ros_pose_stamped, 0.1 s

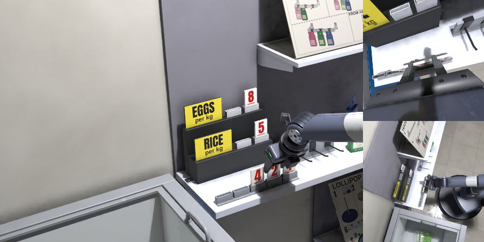R 410 -198 66, 47 -37 -80, -62 -79 0, 45. Base. Camera -35 1196 914, 42 -80 -43, -90 -44 -7
pose: {position: {x: 0.4098, y: -0.1981, z: 0.0656}, orientation: {x: 0.897, y: -0.308, z: 0.300, w: 0.104}}
gripper: {position: 0.0448}
base: {forward: 0.0000, left: 0.0000, turn_left: 0.000}

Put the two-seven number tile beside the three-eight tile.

pose: {position: {x: 0.4117, y: -0.1995, z: 0.0633}, orientation: {x: 0.897, y: -0.308, z: 0.300, w: 0.104}}
base: {forward: 0.0001, left: -0.0001, turn_left: 0.000}
